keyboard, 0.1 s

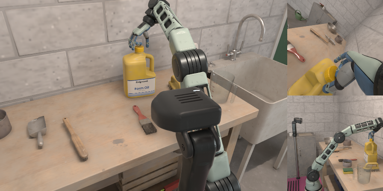R -16 405 1095, -1 100 -1, -90 -1 -44, 44, tips 13 -1 104, 18 79 105, 4 31 87, -10 80 102, -23 81 89. Camera 1560, 0 54 84, 100 -1 0

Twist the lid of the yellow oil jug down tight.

> f4
